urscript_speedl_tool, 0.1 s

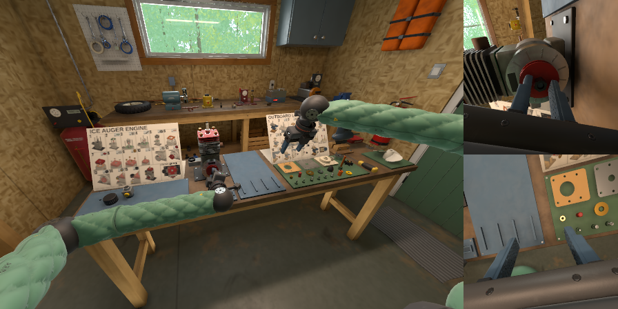R 262 326 603, -9 94 34, 97 0 25, 70. L -91 458 605, -26 15 96, -30 93 -22, 26. Base. Camera 519, 0 50 86, 100 0 0

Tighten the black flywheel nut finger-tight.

speedl(in_tool([0.000, 0.000, 0.000, 0.00, 0.00, 0.00]), a=5) # right
rq_move(93) # right
speedl(in_tool([-0.005, -0.003, 0.006, 0.04, -0.03, 0.01]), a=5) # left
rq_move(222) # left
set_base([0.000, 0.000, 0.00])
